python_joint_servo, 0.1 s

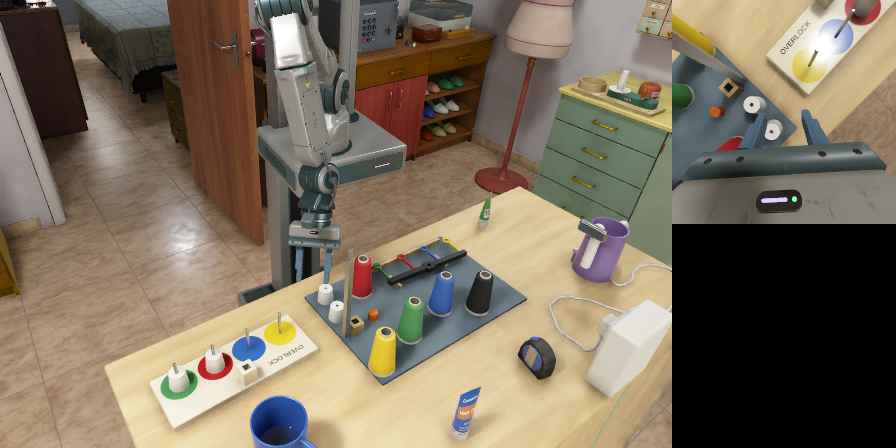R joints 47 40 20 133 -139 20 -41, 443 -223 98, 33 -23 -92, -57 -82 0, 50. Torso joints 598. Base. Camera 1194 -601 839, -71 41 -58, 48 88 3
arm.servo_j([0.826, 0.704, 0.356, 2.323, -2.430, 0.356, -0.722])
arm.gripper.move(0.050)
torso.move(0.598)
base.move(0.000, 0.000, 0.000)

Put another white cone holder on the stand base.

arm.servo_j([0.835, 0.747, 0.415, 2.381, -2.510, 0.433, -0.711])
